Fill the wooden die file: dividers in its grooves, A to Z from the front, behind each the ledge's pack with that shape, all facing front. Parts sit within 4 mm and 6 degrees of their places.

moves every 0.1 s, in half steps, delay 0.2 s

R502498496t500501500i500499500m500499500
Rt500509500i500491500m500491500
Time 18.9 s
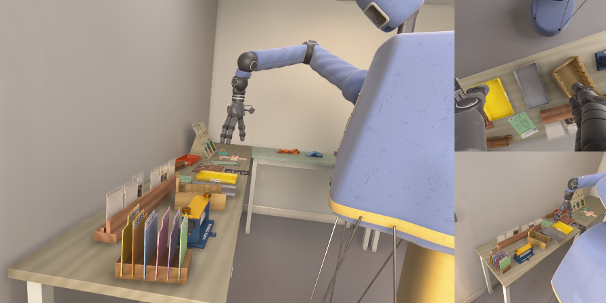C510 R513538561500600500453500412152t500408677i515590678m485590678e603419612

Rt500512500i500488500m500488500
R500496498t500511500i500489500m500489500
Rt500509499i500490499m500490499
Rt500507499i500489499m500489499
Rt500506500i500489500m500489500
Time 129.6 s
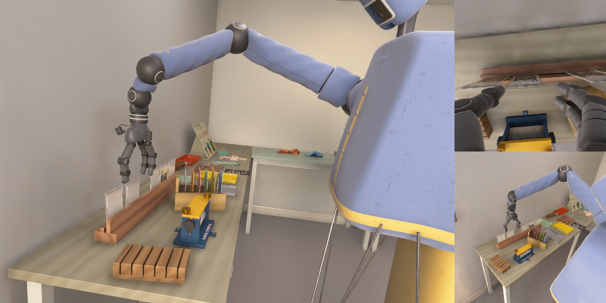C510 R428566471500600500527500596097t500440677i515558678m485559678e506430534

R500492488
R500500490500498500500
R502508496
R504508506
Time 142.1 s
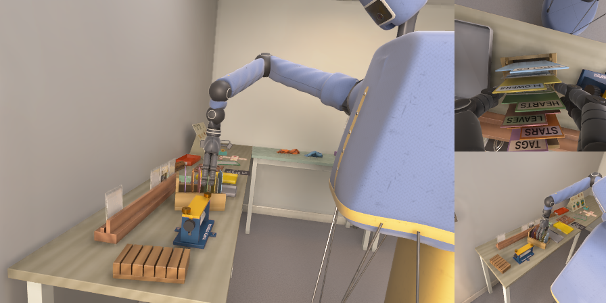C510 R488576519497600500505500400101t500439676i515555677m485570678e545442599

R502448498e520472504
R502466498500500500500e512482502
R500484498e506494502
hold
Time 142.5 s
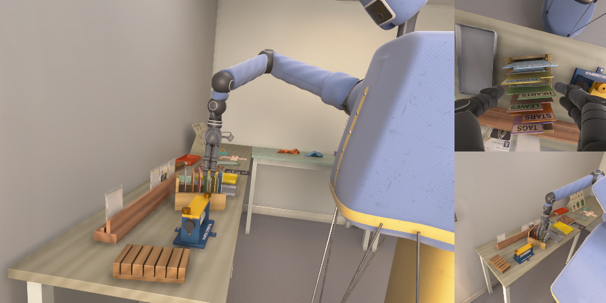C510 R488565519496600500505500400102t500439676i515555677m485570678e549436600

hold
hold
hold
R502478496t500501501i500504501m500494501
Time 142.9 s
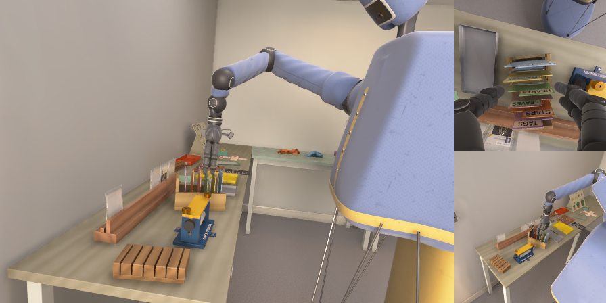C510 R488565519496600500505500400102t500439676i515555677m485570678e549436600

R500462494500498500500
R490456482500484500500
R475458466500468500500i500501500m500495500
R461474449502450498500e459478455
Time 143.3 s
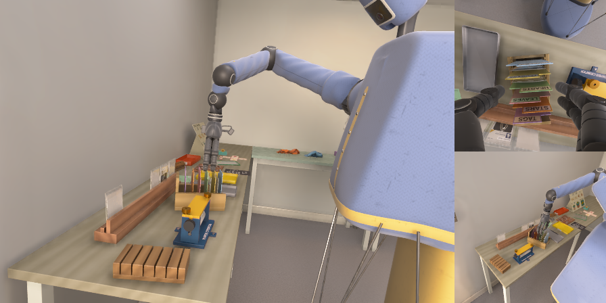C510 R487559517496600499510500401100t500439676i515559678m485565678e550432599

R451490437502438498500m500496500e445482443
R445498429500432500500i500499500m500499500e443488439
R447498429500432500500t500504500i500496500m500497500e445490439
R449498433500430500500t500501500i500499500m500499500e445492435
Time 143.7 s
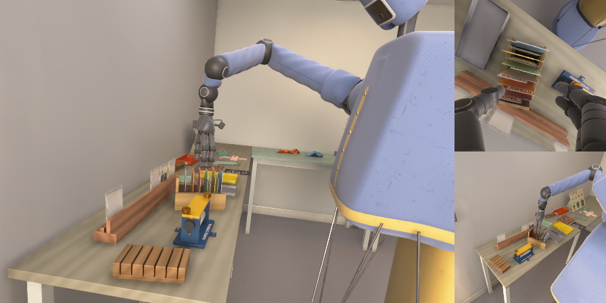C510 R477556505498600498551500414098t500439677i515559678m485561678e539428587

R449496431500430500500t500505500i500496500m500495500e447492433
R449498431500432502500t500498500i500502500m500499500e451492429
R447498429500430502500m500499500e453490425
R447498429500430502500
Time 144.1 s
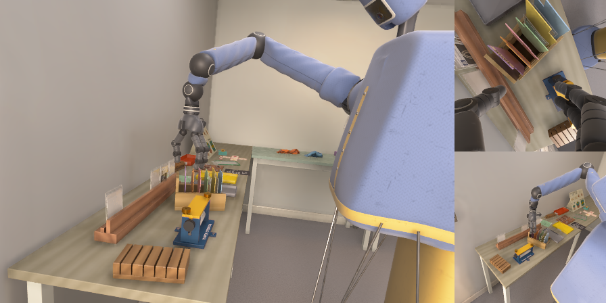C510 R465556491500600498587499451092t500443677i515556678m485558678e527425571

R447496429502430502500
R447498431502432502500
R447496429500430500500e462490413
R447498431500430500500e466488411
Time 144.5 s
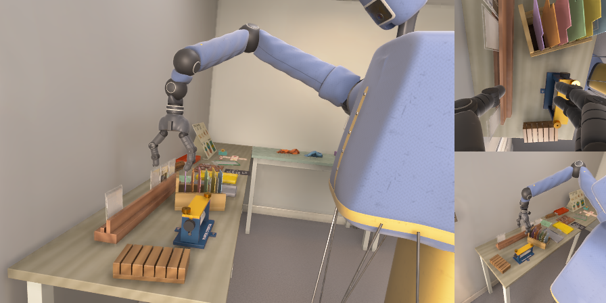C510 R453556476500600499600500501096t500440677i515558678m485558678e518422553

R449496431500432502500
R449496431500430504500
R447496429500430502500
R447498429500430502500
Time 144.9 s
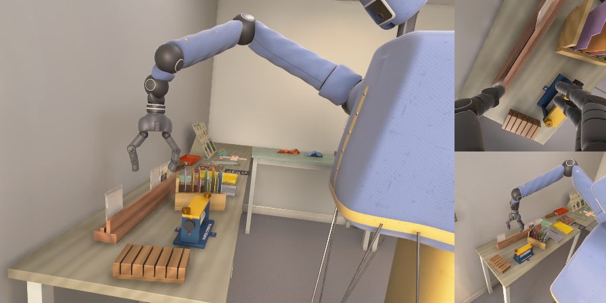C510 R441556462501600499586499551096t500440677i515558678m485558678e511419533

R447500429500430502500e480498400
R449502433500432504500e482504402
R453506437500438504500e477528426
R467524455500454502500e471546457
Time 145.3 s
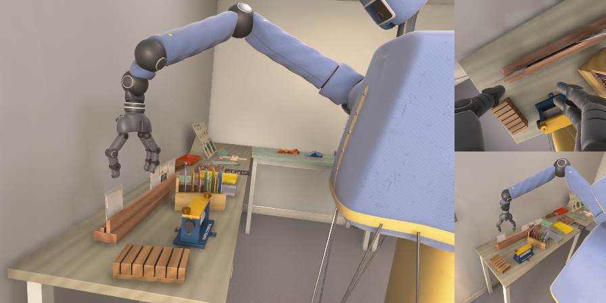C510 R429556447501600500549499587096t500440677i515558678m485558678e507418511

R481536474500474502500e472552481
R492528490500488502500e480542500
R500510496e488530508
R502498498
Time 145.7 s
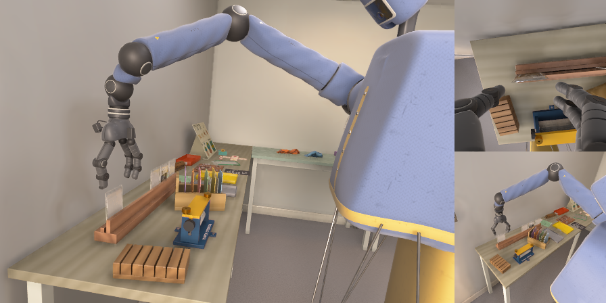C510 R424562440501600500527499596096t500440677i515558678m485558678e502427505

hold
hold
hold
hold
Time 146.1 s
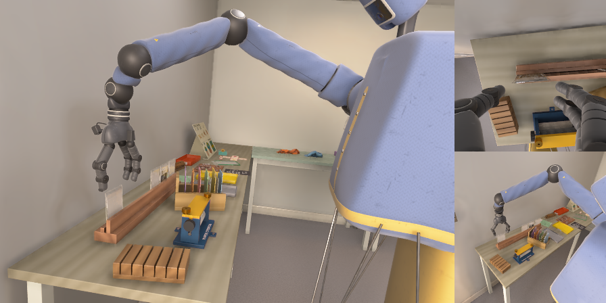C510 R424562440500600500527500596096t500440677i515558678m485558678e502428506

hold
R502498500
hold
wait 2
R494508502498500494500
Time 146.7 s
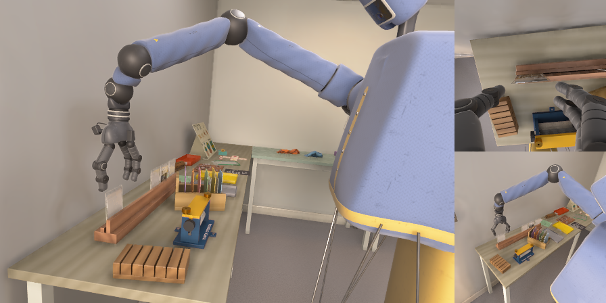C510 R424562440500600500527500596096t500440677i515558678m485558678e502428506

R488516502498500488500
R490522500
R498526498
R504526498
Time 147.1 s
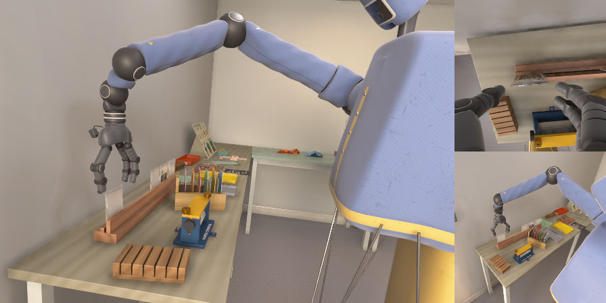C510 R422566441506600499527499596096t500440677i515558678m485558678e500432504

R506522498e488532506
R504512500e488534510
R502506500e490528508
Re494516500
